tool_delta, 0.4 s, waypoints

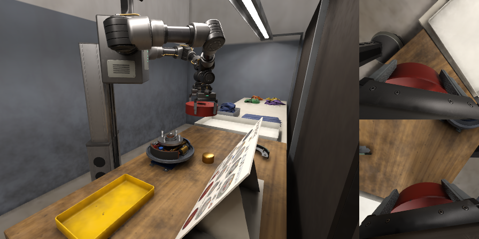R 161 241 1022, 0 100 -1, -99 0 -11, 110. L 141 240 1223, -1 100 0, 99 1 10, 110. Base. Camera 425, 0 27 96, 100 -2 0

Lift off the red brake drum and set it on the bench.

R488504489501496501500 L481498489499497501500 B505500513
